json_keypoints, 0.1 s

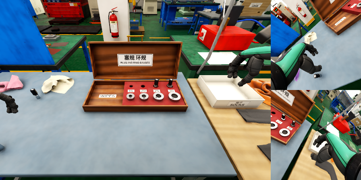R 491 -355 205, 0 0 -100, 100 -5 0, 32, tips 15 23 124, 24 70 125, 6 70 125, -10 40 66, -21 40 59. L 369 405 145, 1 0 -100, -100 3 -1, 46, tips 15 -17 125, 23 -77 125, 6 -77 125, -10 -40 66, -22 -39 60. Base. Head 0 33. Camera 151 0 449, 75 0 -66, 0 -100 0
{"right": {"points": [491.0, -355.5, 325.3, 465.2, -353.9, 205.3, 516.9, -356.3, 205.3], "thumb": [14.7, 23.2, 123.9], "index": [24.2, 70.0, 125.0], "middle": [5.8, 70.0, 124.8], "ring": [-9.8, 39.9, 66.2], "little": [-21.1, 39.5, 59.3]}, "left": {"points": [368.1, 404.9, 265.3, 336.0, 406.2, 145.0, 401.7, 404.2, 145.5], "thumb": [14.6, -16.5, 124.5], "index": [23.5, -77.2, 125.5], "middle": [6.3, -77.2, 125.2], "ring": [-9.8, -40.2, 65.9], "little": [-21.5, -39.4, 59.6]}, "base": [0.0, 0.0, 0.000], "head": [0.001, 0.576]}

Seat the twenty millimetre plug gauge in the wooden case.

{"right": {"points": [491.1, -355.6, 324.7, 465.4, -354.0, 204.7, 516.7, -356.4, 204.7], "thumb": [14.8, 23.0, 123.9], "index": [24.1, 70.1, 125.0], "middle": [5.8, 69.9, 124.8], "ring": [-9.9, 39.8, 66.2], "little": [-20.8, 39.5, 59.3]}, "left": {"points": [354.4, 443.0, 260.4, 322.1, 444.3, 140.3, 387.6, 443.0, 140.5], "thumb": [14.9, -16.6, 124.5], "index": [23.6, -76.8, 125.5], "middle": [6.3, -77.4, 125.3], "ring": [-9.9, -40.3, 66.0], "little": [-21.2, -39.5, 59.9]}, "base": [-0.2, 0.0, 0.000], "head": [0.002, 0.576]}
